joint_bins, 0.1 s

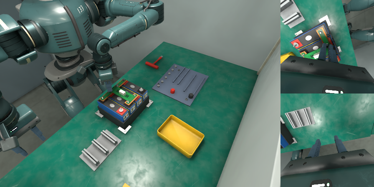R joints 101 75 -89 110 -84 99 -150, 400 -372 991, 0 0 -100, 8 -100 0, 46. L joints 95 9 -92 103 -85 88 149, 354 -42 938, -2 -1 -100, -82 57 1, 9. Torso joints 355. Base. Camera 791 -312 1425, -47 49 -73, 76 65 -4

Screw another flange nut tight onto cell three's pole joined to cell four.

128 128 128 128 128 128 128 106 127 128 127 128 127 127 128 0 128 128 128 128
